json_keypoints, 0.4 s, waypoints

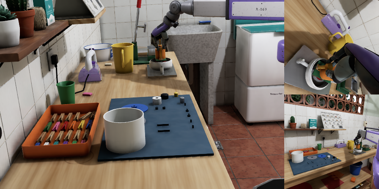R 358 -665 145, -22 -18 -96, 79 -61 -7, 15, tips 13 31 122, 25 61 123, 5 61 123, -8 28 64, -17 31 56. Base. Camera 1371 894 513, -47 -82 -32, -86 51 -6
{"arm": {"points": [384.1, -643.9, 259.7, 344.4, -654.5, 145.7, 371.7, -675.7, 143.4], "thumb": [12.7, 31.1, 122.1], "index": [24.7, 60.5, 122.5], "middle": [5.4, 61.1, 122.6], "ring": [-8.1, 28.4, 64.2], "little": [-16.9, 30.6, 56.4]}, "base": [0.0, 0.0, 0.000]}

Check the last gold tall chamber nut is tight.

{"arm": {"points": [384.5, -645.7, 259.5, 349.8, -658.8, 145.0, 365.1, -671.7, 143.6], "thumb": [26.6, 62.0, 106.0], "index": [21.4, 45.0, 117.4], "middle": [5.2, 46.7, 115.8], "ring": [-8.6, 28.5, 62.5], "little": [-16.2, 31.0, 57.4]}, "base": [0.0, 0.1, 0.000]}
